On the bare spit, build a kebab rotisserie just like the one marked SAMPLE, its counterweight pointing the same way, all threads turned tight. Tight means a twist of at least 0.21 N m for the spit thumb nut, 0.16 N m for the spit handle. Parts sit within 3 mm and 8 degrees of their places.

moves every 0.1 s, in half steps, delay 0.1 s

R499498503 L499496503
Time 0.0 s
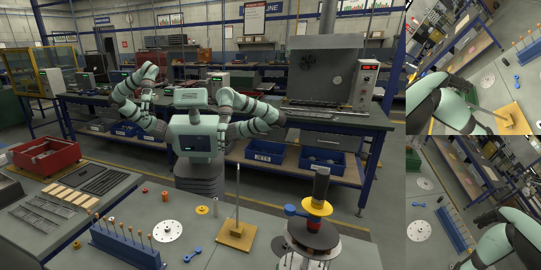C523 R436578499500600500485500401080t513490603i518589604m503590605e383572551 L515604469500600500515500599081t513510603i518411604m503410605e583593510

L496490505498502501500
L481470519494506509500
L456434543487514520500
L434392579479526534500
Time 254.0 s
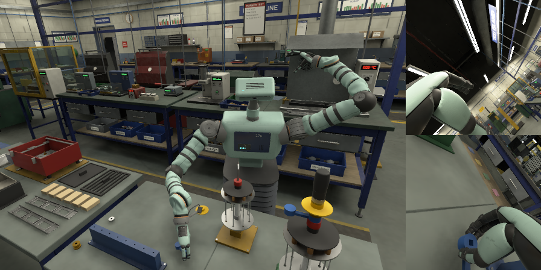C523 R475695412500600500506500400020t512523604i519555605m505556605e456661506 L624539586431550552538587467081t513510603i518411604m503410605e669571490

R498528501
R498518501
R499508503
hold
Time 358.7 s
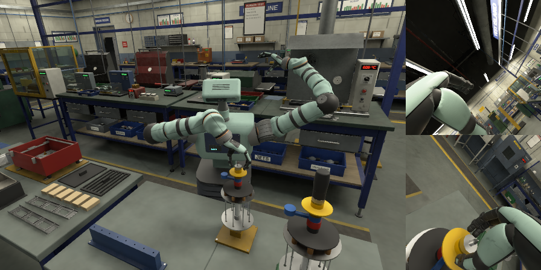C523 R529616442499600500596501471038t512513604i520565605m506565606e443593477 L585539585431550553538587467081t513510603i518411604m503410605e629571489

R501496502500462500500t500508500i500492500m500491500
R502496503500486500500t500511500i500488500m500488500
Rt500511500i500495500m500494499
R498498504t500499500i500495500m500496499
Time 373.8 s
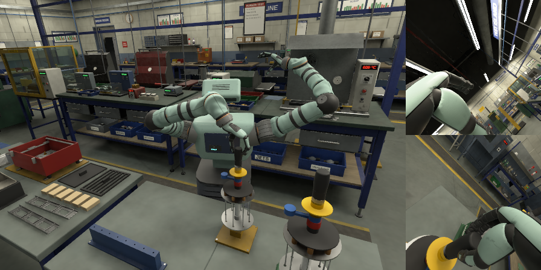C523 R529600441500600500577500436024t511520604i520556605m505558605e446580482 L584539585431550553538587467081t513510603i518411604m503410605e629571489

R498500504500606500500t503516496
R497500502498606501500
R495500503498600501500
R494498506498562501500
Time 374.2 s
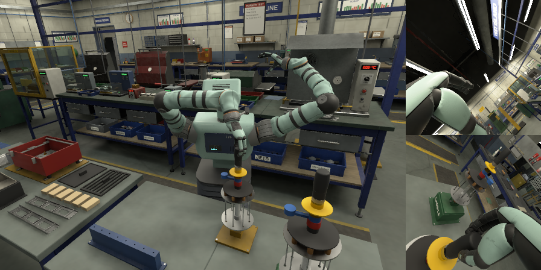C523 R529600441500600501510501400024t511521604i520556605m505558605e455562492 L585539585431550553538587467081t513510603i518411604m503410605e629571489

R496498505498522501500
hold
hold
Rt502512497i499493498m500492497
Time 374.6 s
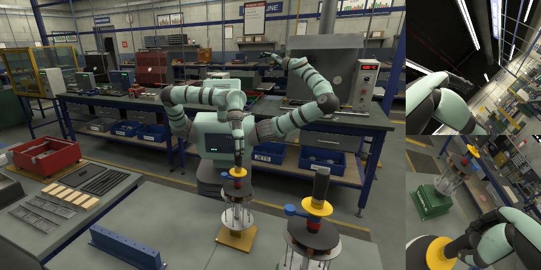C523 R529600441500600500491500400024t512521604i520557605m505558605e462558496 L584539585431550553538587467081t513510603i518411604m503410605e629571489

Rt500504499i499497499m500497499
Rt499500500i500501500m500501500
Rt499499500i500501500m500501500
R496496505t499498500i500501500m500502500
R495496503500494500500t500497500i500502500m500502500
R498498504500456500500t500495500i500506500m500505500
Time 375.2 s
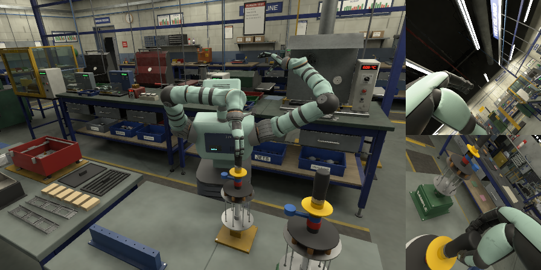C523 R529600441500600500492500400029t512519604i521560605m506561605e462557496 L585539585431550553538587467081t513510603i518411604m503410605e629571489

R498498504500416500500i499506500
R496498500502398499500i499504500m500502500
R496498500502394499500i499501500
R498496501501394497500t501499500
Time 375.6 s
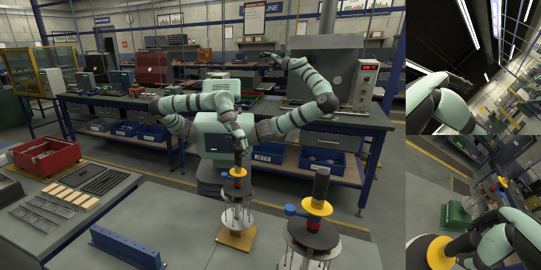C523 R529600442499600500552501414038t512515604i520565605m506565605e450568489 L584539585431550553538587467081t513510603i518411604m503410605e629571489

R499496503499402498500
R499498503499440498500
R499498503501478497500
R498496504502496499500
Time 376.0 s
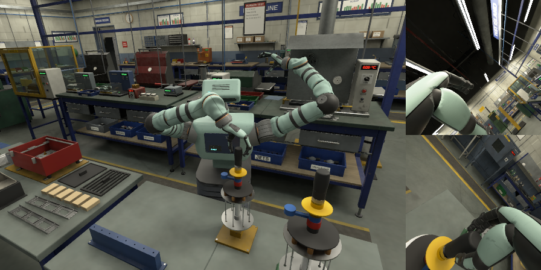C523 R529600441500600499590500456038t513514604i520565605m506565605e446582481 L585539585431550553538587467081t513510603i518411604m503410605e629571489

hold
hold
R510498524
R517498543
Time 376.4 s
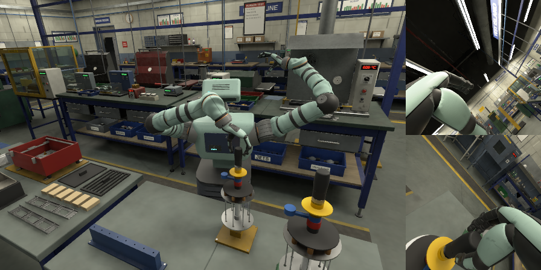C523 R529600442500600500590500456038t513514604i520565605m506565605e446583480 L584539585431550553538587467081t513510603i518411604m503410605e629571489

R498498539
R478498521
R472498489
R474496462
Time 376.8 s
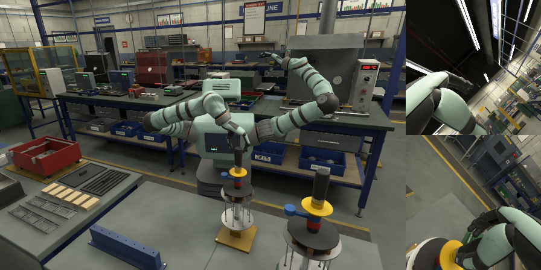C523 R528600448500600499590500456038t513514604i520565605m506565605e443582482 L585539585431550553538587467081t513510603i518411604m503410605e629571489

R471498450
R471500450m498493499
R502500461i499495500m498493499
R538498479i499494499m499498499
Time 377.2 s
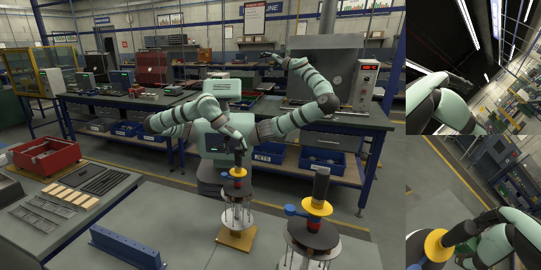C523 R524600437500600500590500456039t513514604i520568606m506565605e443585480 L585539584431550553538587467081t513510603i518411604m503410605e629571489

R544496510i500498500m499500500
R529498536m500501500
R523496545
R518496545
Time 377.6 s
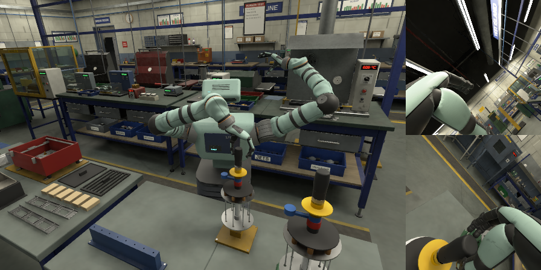C523 R531601440500600500590500456043t507508604i520564606m505564605e450584479 L585539585431550553538587467081t513510603i518411604m503410605e629571489

R492498545t507508501e474490511
R462498538t503505500
R455498504t500501500
R466498467
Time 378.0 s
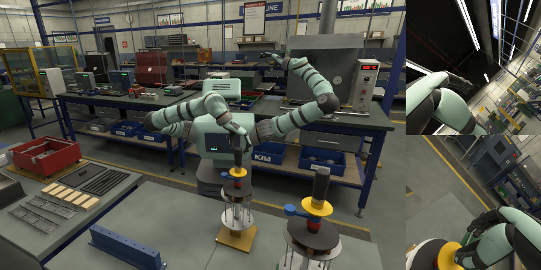C523 R529601448500600499590500456037t514515605i520564606m505565605e444581482 L585540585431550553537587467081t513510603i518411604m503410605e629571489

R469498451
R471500450m499493500
R501500460m499493499
R536498478i499494499m500498500
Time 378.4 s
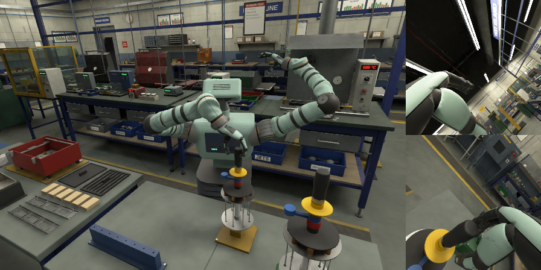C523 R525601438500600500590500456039t513514605i521567606m505565605e443584481 L585539585431550553538587467081t513510603i518411604m503410605e629571489

R541496510
R530496538i500500499m500501500
R523496545i500501500
R518496545t506504500
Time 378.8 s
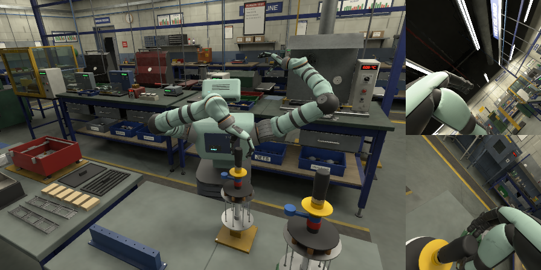C523 R531601440500600500590500456043t507509604i520564605m505564605e449583479 L585539585431550553538587467081t513510603i518411604m503410605e629571489

R492496545t506508500
R461498536
R456498501t500501500
R466498467
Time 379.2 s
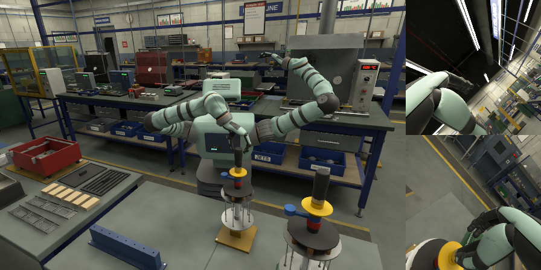C523 R530601448500600499590500456037t513515604i520565605m505565605e444582482 L585540585431550553537587467081t513510603i518411604m503410605e629571489

R469498451
R471500450m499493499
R502500461m499493499
R537498480i499494500m500498500
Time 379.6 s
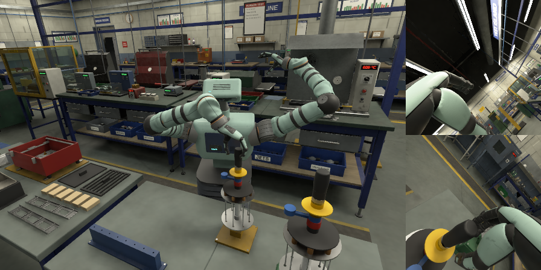C523 R525601438500600500590500456039t513514604i521567605m505565605e443585480 L585539585431550553538587467081t513510603i518411604m503410605e629571489

R541496510
R529496536i500499500m500501500
R523496545i500501500m500501500
R518496545t506504500i500501500
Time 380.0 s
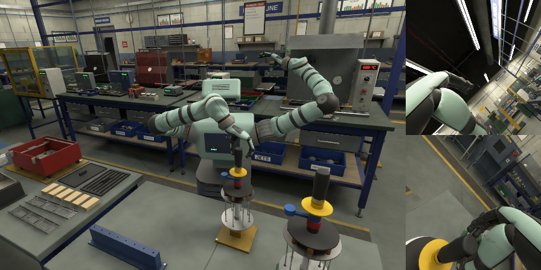C523 R531601440500600500590500456042t507509604i520564605m505564605e449584479 L585539585431550553538587467081t513510603i518411604m503410605e629571489

R492496545t507508500
R461498536t503504500e453496515
R454498502t500501500e464500510
R466498467e492510498
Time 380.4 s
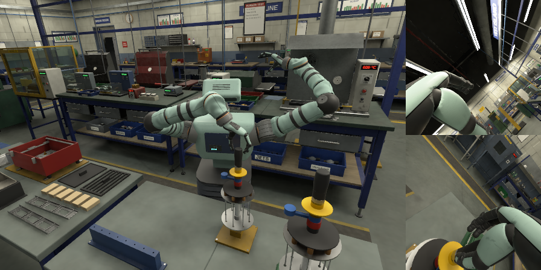C523 R529601448500600499590500456037t514515604i520565605m505565605e444582482 L585540585431550553537587467081t513510603i518411604m503410605e629571489

R469498451
R471500450m498492499
R501500460m499492499
R536498478i498493500m500498500
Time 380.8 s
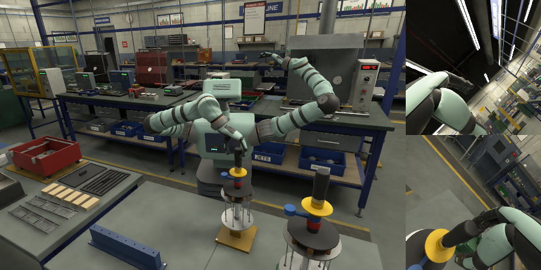C523 R525601438500600500590500456039t513515604i521568605m505565605e443584481 L585539585431550553538587467081t513510603i518411604m503410605e629571489

R541496510i499498500
R529496536m500501500
R523496545m500501500
R520496547
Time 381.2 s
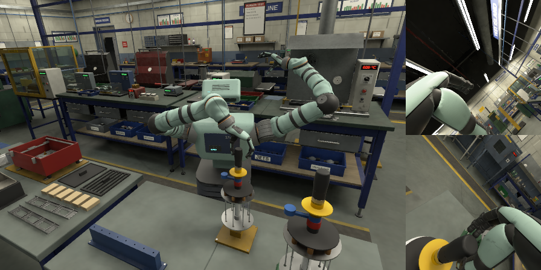C523 R531601439500600500590500456041t508510604i519564605m505564605e449583480 L585539584431550553538587467081t513510603i518411604m503410605e629571489

R492498545t506507500
R461498536
R455498504t500501500
R466498467
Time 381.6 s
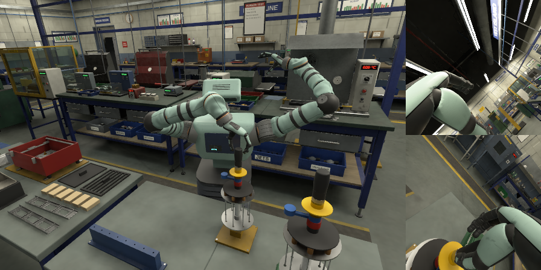C523 R529601448500600499590500456037t514514604i519564605m505564605e444582482 L585540585431550553537587467081t513510603i518411604m503410605e629571489

R469498451
R470500448m498493499
R501500460m499493499
R537498480i499494500m500498500
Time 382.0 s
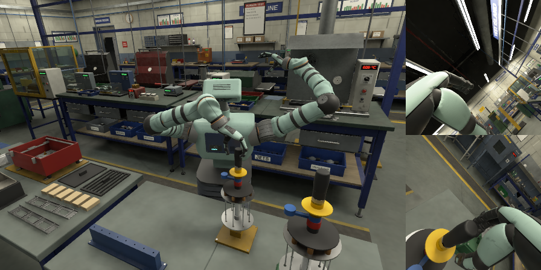C523 R525601438500600500590500456039t513514604i520567605m505565605e443585481 L585540585431550553538587467081t513510603i518411604m503410605e629571489

R541496510i500498500
R529496536m500501500
R523496545i500501500
R520496544t506504500
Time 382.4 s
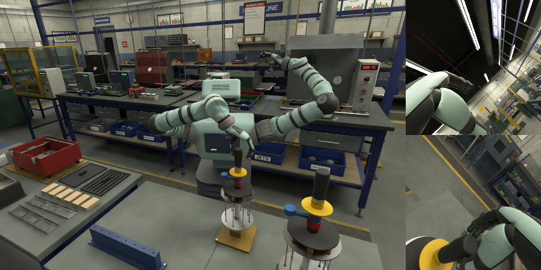C523 R531601440500600500590500456043t507509604i520564605m505564605e449583479 L584539585431550553538587467081t513510603i518411604m503410605e629571489

R504496533t507508500
R481498519t503504500
R471498495t500501500
R473498475
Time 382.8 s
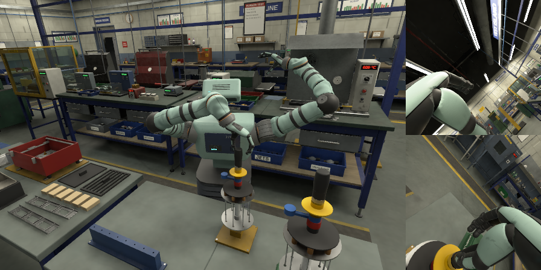C523 R531601445500600499590500456037t514515604i520565605m505565605e447582481 L585540585431550553537587467081t513510603i518411604m503410605e629571489

R485498479
hold
hold
hold
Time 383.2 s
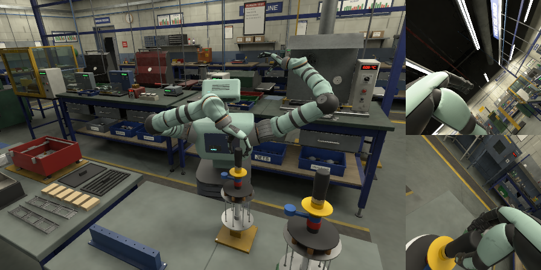C523 R529601441500600500590500456037t513515604i520565605m505565605e446584480 L584539585431550553538587467081t513510603i518411604m503410605e629571489

R498496504
hold
R503496512
R513496532
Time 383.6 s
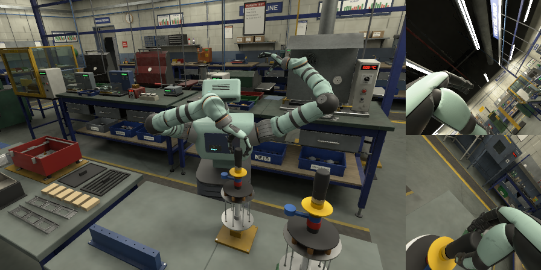C523 R529601442500600500590500456037t513515604i520565605m505565605e446583480 L584539585431550553538587467081t513510603i518411604m503410605e629571489

R506496541
R487496532
R473496505
R471496473
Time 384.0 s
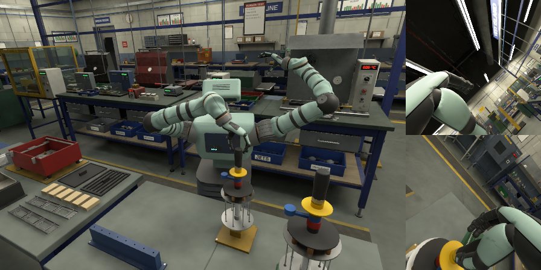C523 R529601448500600499590500456037t513515604i520565605m505565605e443582482 L585540585431550553538587467081t513510603i518411604m503410605e629571489

R473498453
R467500447m498494499
R483500454i500497500m498491499
R522500467i499493499m500496499
